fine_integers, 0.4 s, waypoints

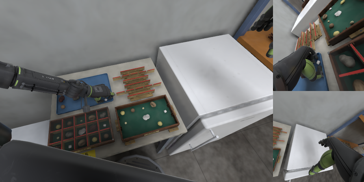R 471 -259 443, 0 0 -100, 100 0 0, 96, tips 15 -12 123, 21 106 124, 4 106 125, -13 107 122, -28 104 102. L 426 262 2, 10 3 -99, -62 79 -4, 13, tips 17 -27 107, 17 -67 108, 6 -43 74, -10 -41 66, -21 -39 59. Base. Head 12 56. Camera 92 14 660, 54 11 -83, 20 -98 0
47099,-25927,44282,-22208,-22195,13,9600,1493,-1202,12307,2112,10564,12425,394,10632,12533,-1255,10667,12163,-2815,10435,10223,42603,26183,216,-9923,28666,-9,1329,1695,-2670,10662,1731,-6680,10766,611,-4317,7388,-962,-4055,6550,-2106,-3880,5922,0,0,0,2037,9796

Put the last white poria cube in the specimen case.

47105,-25887,44286,-22210,-22200,5,9600,1492,-1200,12307,2112,10562,12425,393,10631,12533,-1256,10666,12164,-2816,10434,10224,42734,26340,-17,-10075,28598,119,388,1793,-3162,10658,1805,-5778,10784,631,-4331,7241,-969,-4054,6538,-2077,-3883,5922,6,16,-6,2039,9796
